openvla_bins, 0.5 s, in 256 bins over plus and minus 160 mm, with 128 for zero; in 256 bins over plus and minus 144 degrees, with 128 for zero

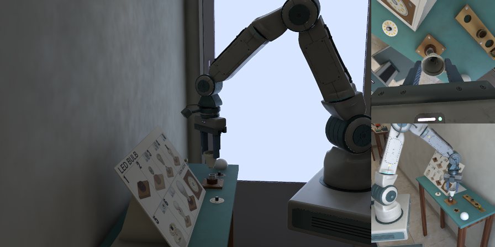R 82 95 1408, 3 98 22, -58 -16 80, 48. Camera 1276, -3 -97 -22

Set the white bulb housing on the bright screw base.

130 136 123 128 128 128 98
